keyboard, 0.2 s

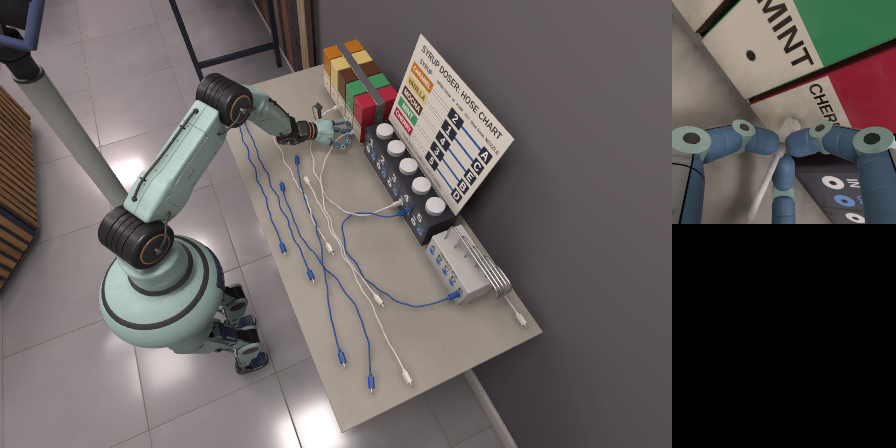R 43 1034 965, 83 42 36, 53 -45 -71, 8, tips 0 -13 133, 9 5 132, -11 6 131. Base. Camera 1086, 0 87 49, 100 1 0

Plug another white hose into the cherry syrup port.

> d7 r1 w3 x8 thumb 0 2 -1 index -1 -1 -1 middle 2 -1 -2
